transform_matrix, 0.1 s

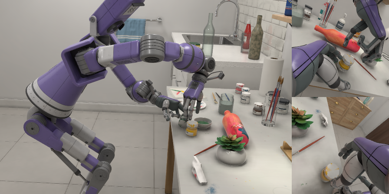R 549 -270 98, 0 0 -100, -55 -84 0, 68, tips 15 5 124, 23 88 125, 6 88 125, -10 40 66. L 484 -228 59, 23 -85 -47, -97 -26 -1, 67, tips 15 -6 124, 24 -88 125, 7 -87 125, -10 -41 66. Camera 353 -1591 612, -1 95 -32, 100 2 4
right matrix: 0.838 -0.545 -0.003 0.549 -0.545 -0.838 0.000 -0.270 -0.003 0.001 -1.000 0.098; gripper: 0.068; thumb: 0.015 0.005 0.124; index: 0.023 0.088 0.125; middle: 0.006 0.088 0.125; ring: -0.010 0.040 0.066
left matrix: 0.115 -0.966 0.231 0.484 -0.453 -0.258 -0.853 -0.228 0.884 -0.007 -0.468 0.059; gripper: 0.067; thumb: 0.015 -0.006 0.124; index: 0.024 -0.088 0.125; middle: 0.007 -0.087 0.125; ring: -0.010 -0.041 0.066

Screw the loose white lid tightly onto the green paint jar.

right matrix: 0.838 -0.545 -0.004 0.550 -0.545 -0.838 0.000 -0.270 -0.003 0.002 -1.000 0.077; index: 0.024 0.089 0.125; middle: 0.007 0.088 0.125
left matrix: 0.124 -0.966 0.229 0.485 -0.454 -0.260 -0.852 -0.227 0.883 0.002 -0.470 0.057; middle: 0.006 -0.088 0.126; ring: -0.010 -0.041 0.065
